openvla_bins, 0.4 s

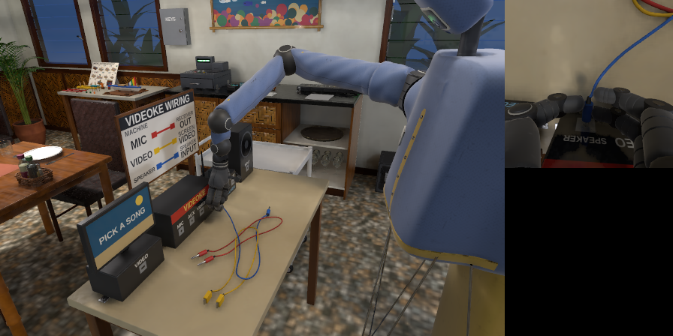R -133 154 1364, -6 89 44, -36 40 -85, 10, tips 0 -18 159, 15 15 161, -15 15 161. Base. Camera 747, -3 -91 -42

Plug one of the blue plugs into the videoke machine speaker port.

128 128 128 128 128 128 14 128 128 128 128 125 128 128 128 128 128 128 128
